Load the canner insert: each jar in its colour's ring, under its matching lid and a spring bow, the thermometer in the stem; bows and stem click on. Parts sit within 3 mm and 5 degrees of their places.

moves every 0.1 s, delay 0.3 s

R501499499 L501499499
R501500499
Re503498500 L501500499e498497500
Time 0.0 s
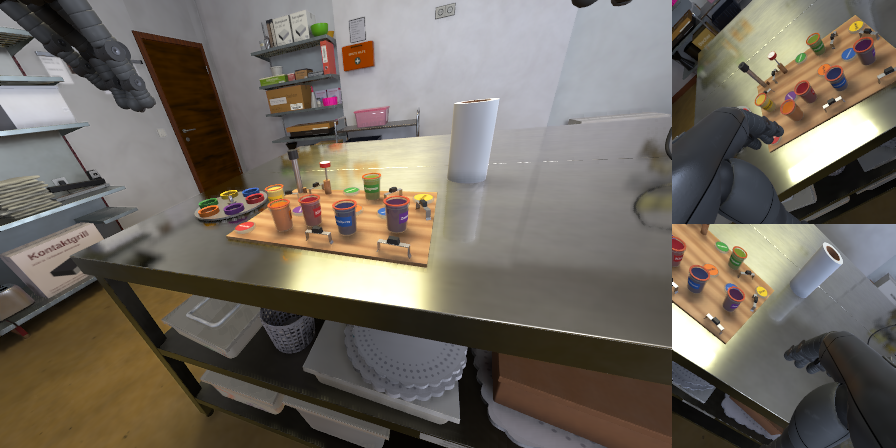C527 R531490277500600500531500595096t515488623i521606624m504606625r487607622l472604602e579489225 L446492306500600500469500405096t515512623i521394624m504394625r487393622l472396602e392493243 E519506

R501501499e505495499 L501500499e495494498
Re507492498 Le493491497
Re508491498 Le492489497
Re509488497 L501500500e491486496
Re509486496 L501501500e490483495
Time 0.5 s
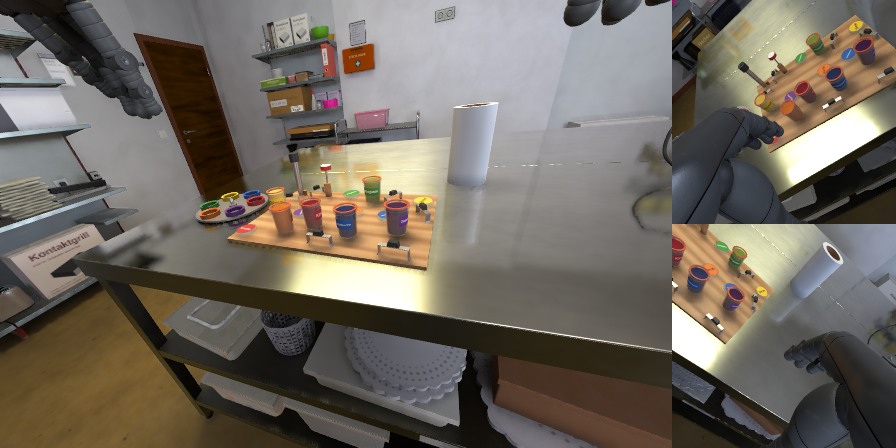C526 R532493279500600500531500595096t515488623i521606624m504606625r487607622l472604602e581490226 L447495308500600500469500405096t515512623i521394624m504394625r487393622l472396602e391494244 E519506

Re509485495 Le490482495
Re509484494 Le490481495
Re508484494 Le490480495
Re508484494 Le491480495
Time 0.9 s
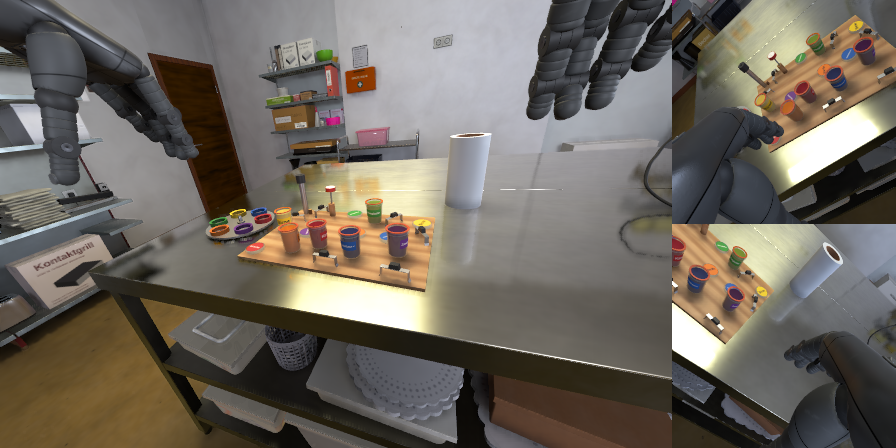C523 R534504286500600500532500595096t515488623i521606624m504606625r487607622l472604602e587496230 L450507315500600500468500405096t515512623i521394624m504394625r487393622l472396602e389498250 E519506

Re507484494 L501499499e492480495
Re506483494 Le492480495
R501499499e505484494 Le493481496
Re504486495 L500499498e494483496
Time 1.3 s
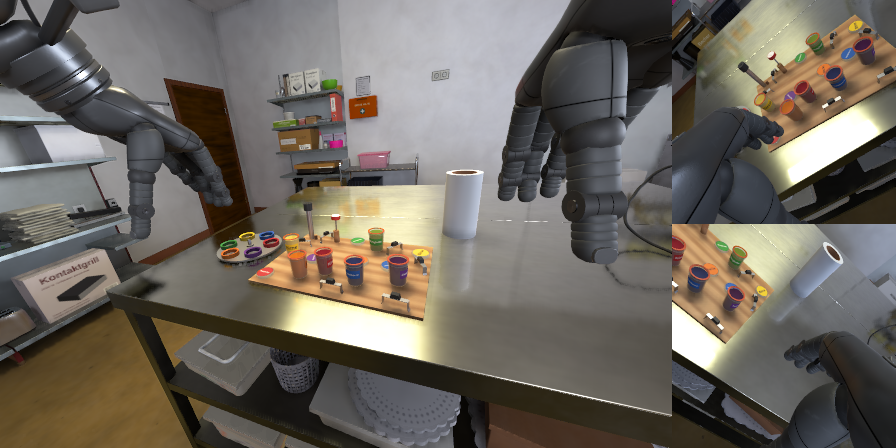C519 R538518294500600500532500595096t515488623i521606624m504606625r487607622l472604602e593502236 L453520324500600500468500405096t515512623i521394624m504394625r487393622l472396602e389504257 E519506

R501499498e503488496 Le495485497
R501498498e503489496 L501498499e496487497
Re502491497 L501497499e497490498
R501498499 Le498493498
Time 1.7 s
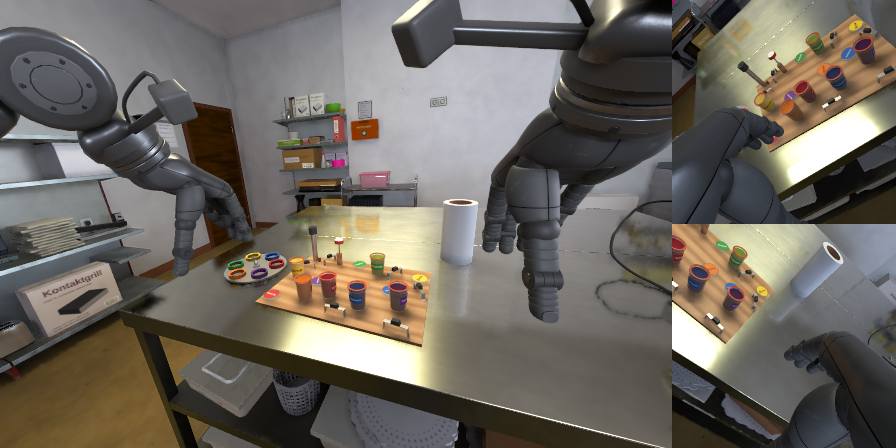C516 R540530302500600500533500595096t515488623i521606624m504606625r487607622l472604602e597508240 L456532332500600500467500406096t515512623i521394624m504394625r487393622l472396602e389508263 E519506

hold
hold
hold
E493509
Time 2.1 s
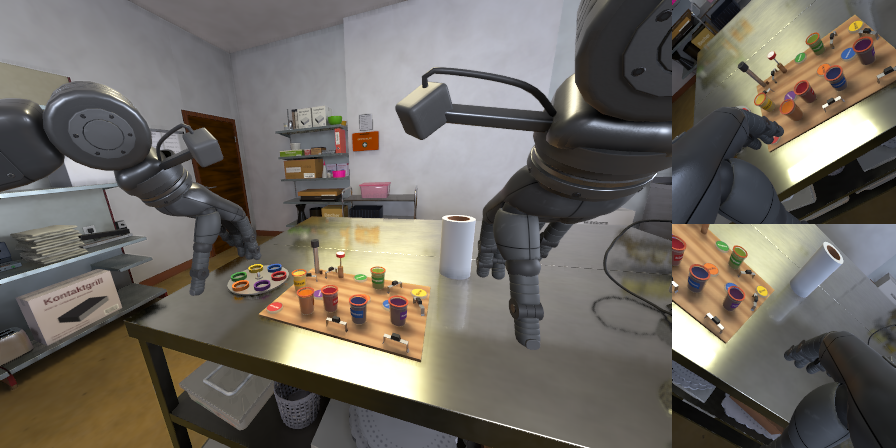C515 R542535305500600500533500594096t515488623i521606624m504606625r487607622l472604602e599511243 L457537335500600500467500406096t515512623i521394624m504394625r487393622l472396602e389511266 E519505

E475532
E453561
E437583
L501498498 E436584
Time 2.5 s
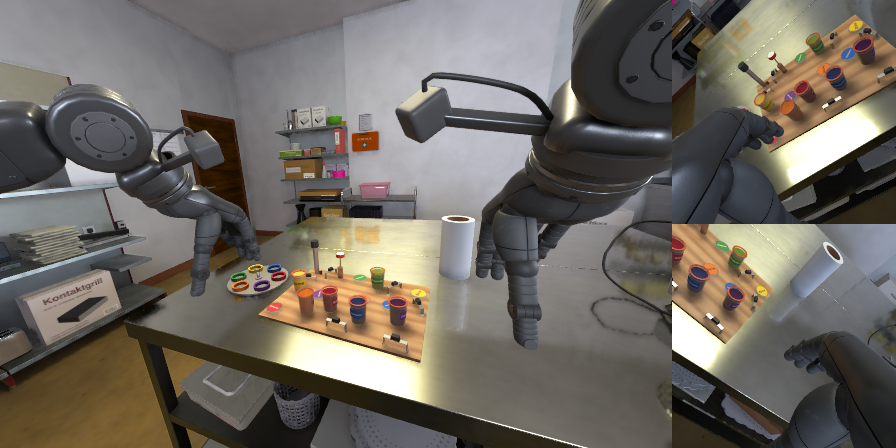C516 R540534305500600500531500595096t515488623i521606624m504606625r487607622l472604602e599511244 L456537334500600500469500405096t515512623i521394624m504394625r487393622l472396602e388510264 E518507

E451564
hold
hold
hold
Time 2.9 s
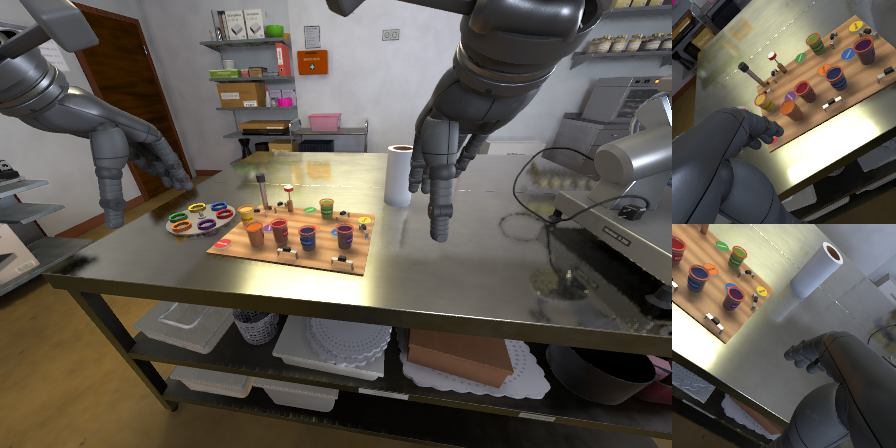C535 R520527315500600500507500600096t515488623i521606624m504606625r487607622l472604602e591503269 L431529322500600500493500400096t515512623i521394624m504394625r487393622l472396602e383503237 E504525

hold
hold
hold
hold
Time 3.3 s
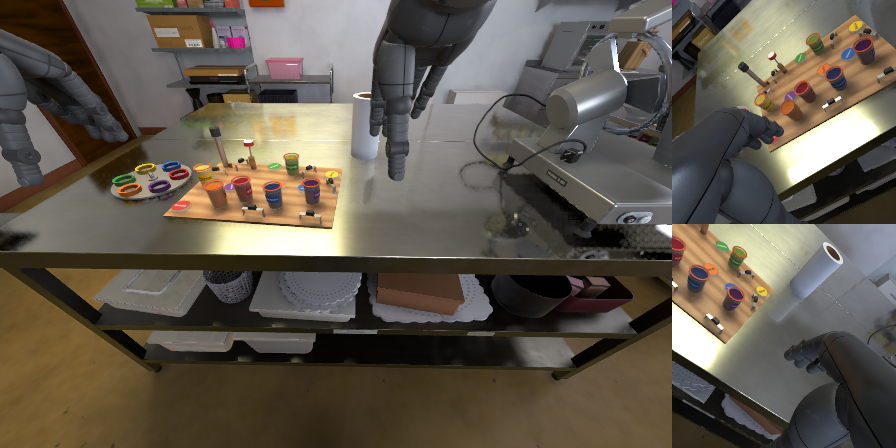C540 R514525317500600500501500600096t515488623i521606624m504606625r487607622l472604602e588501276 L425527318500600500499500400096t515512623i521394624m504394625r487393622l472396602e382501230 E500530

hold
L499498498
L495498497501499499500
L491498496501497499500
L488498495501496498500e495504491
L485498494502496497500e494505488
L482498493502496496500e493508486
L479500492502495496500e491511485
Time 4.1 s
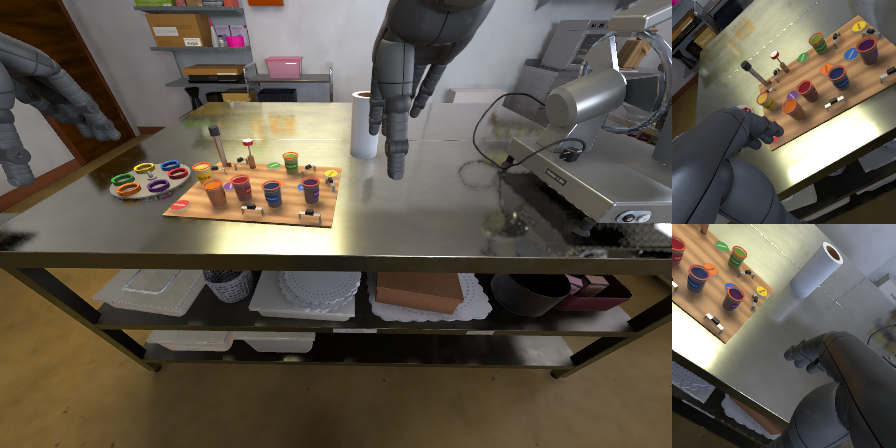C540 R514525317500600500501500600096t515488623i521606624m504606625r487607622l472604602e588501276 L422527317501600501502501400096t515512623i521394624m504394625r487393622l472396602e381503228 E500530

L477501491502494495500e490514484
L476502490502494494500e489516484
L475504490502494493500e489520484
L476506490502494493500e488522484
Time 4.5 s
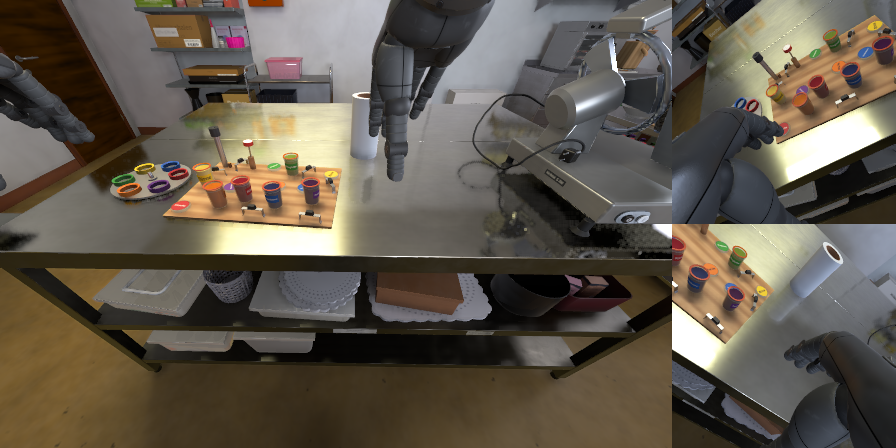C540 R515525317500600500501500600096t515488623i521606624m504606625r487607622l472604602e589502276 L414528315507600504509503400096t515512623i521394624m504394625r487393622l472396602e377507222 E500530

L477509490502495492500e488524486
L479511491502496492500e488526487
L482514492501497491500e488529490
L486516495501497490500e488531493
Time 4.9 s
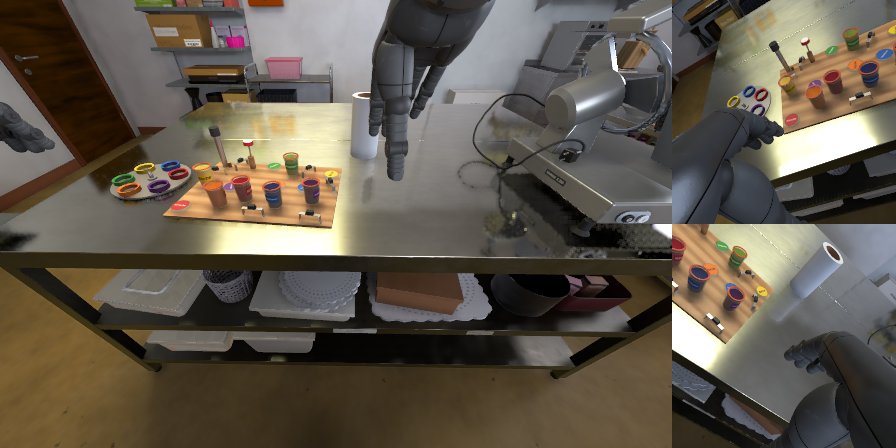C540 R515525317500600500501500600096t515488623i521606624m504606625r487607622l472604602e589501276 L404530312517598508517505402096t515512623i521394624m504394625r487393622l472396602e372516216 E500530

R501499499 L491517497501499490500e489532497
L496519500501500490500e489534501
L501519503501502490500e490534506
L506519506500503491500e491532510
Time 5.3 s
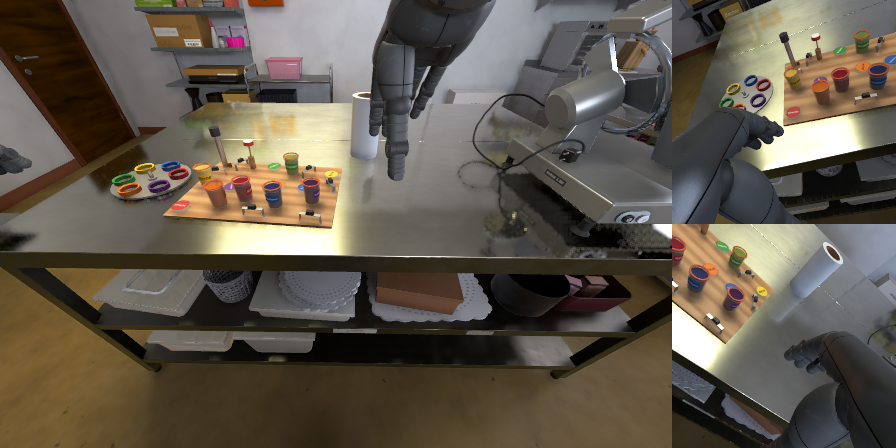C540 R515525317500600500501500600096t515488623i521606624m504606625r487607622l472604602e589502276 L397536309530595511522504403096t515512623i521394624m504394625r487393622l472396602e367529213 E500530

L512518508500504492500e493530515
L517516510500506493500e494529519
L522515511500507494500e496525524
L527511512500508496500e497519526
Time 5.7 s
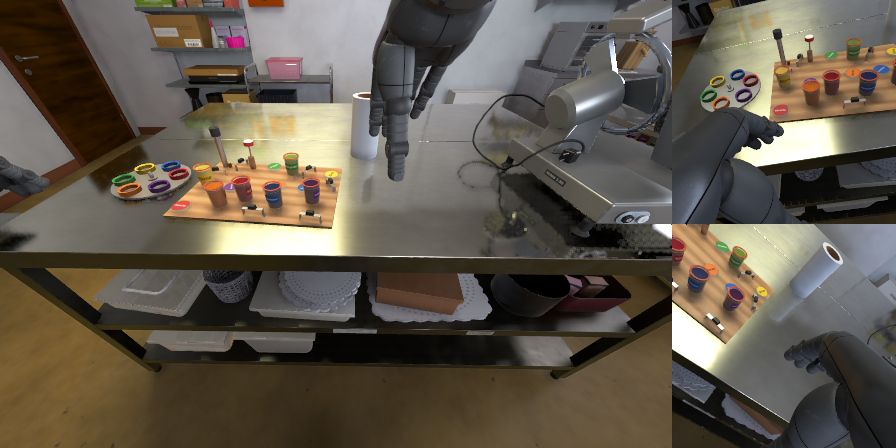C540 R515525317500600500501500600096t515488623i521606624m504606625r487607622l472604602e589502276 L398545311544589510520502402096t515512623i521394624m504394625r487393622l472396602e364543217 E500530

L531509513500509498500e499516529
L535506513500510499500e500512532
L537504512500510501500e502508534
Re500498499 L538501510500510503500e504499532
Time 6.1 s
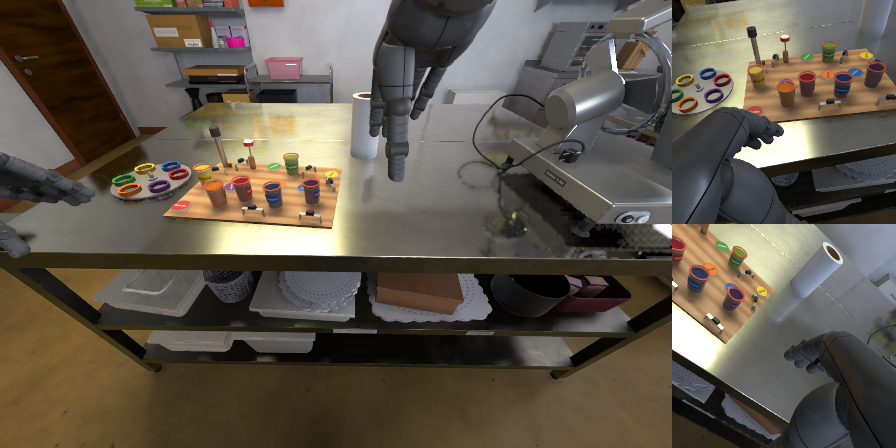C540 R515525317500600500501500600096t515488623i521606624m504606625r487607622l472604602e589501276 L408550316551586506510501400096t515512623i521394624m504394625r487393622l472396602e363551227 E500530

L538498509501510504500e505494531
L538496507501509506500e506489530
L537496506501509507500e507485528
L533495503501508508500e508483525
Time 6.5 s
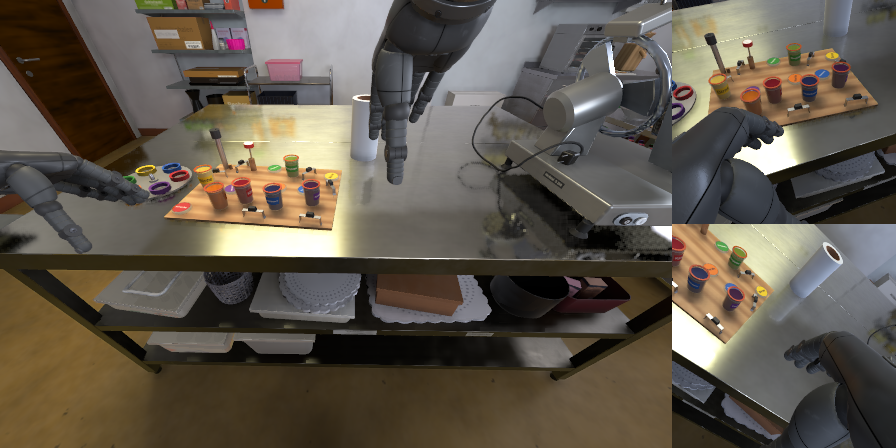C540 R515526317500600500501500600096t515488623i521606624m504606625r487607622l472604602e589502276 L422553321550587498496500400096t515512623i521394624m504394625r487393622l472396602e364553241 E500530

Re500500500 L531494502502508510500e509480522
Re500500500 L528494501502507511500e510478520
L525494500502505511500e510475515
L521495499502504510500e510476512
